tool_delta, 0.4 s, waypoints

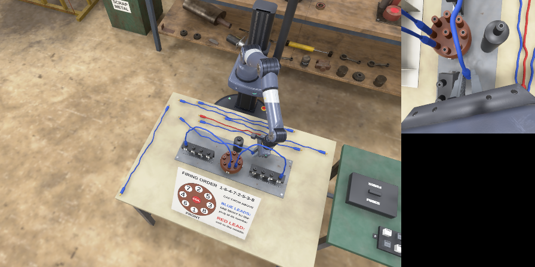R 257 1395 652, -36 93 2, 3 -1 100, 15. Base. Camera 1529, -3 87 49, 100 3 0

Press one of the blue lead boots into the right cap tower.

R548472496505532490485 B500500500
